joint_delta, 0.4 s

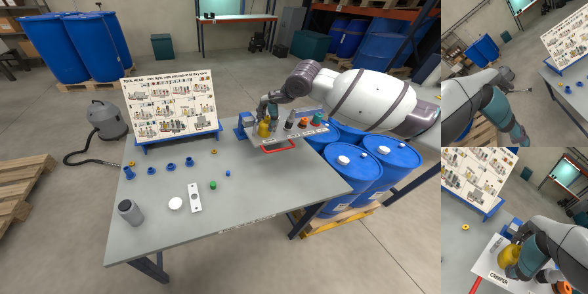R joints 90 66 -61 108 60 -70 39, 749 -361 220, -6 1 -100, 100 3 -6, 55, tips 22 19 153, 33 95 155, 9 94 155. L joints 60 79 -3 109 77 -86 20, 635 544 434, 1 0 -100, -100 -1 -1, 119, tips 21 14 152, 30 -130 154, 6 -130 154. Torso joints 429. Base. Head -14 44. Camera 219 -20 647, 70 -18 -69, -24 -97 0

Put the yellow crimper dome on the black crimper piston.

R516499512502516476493522t500489500i500513500m500514500 L500500500500500500500500t500500500 B500500500
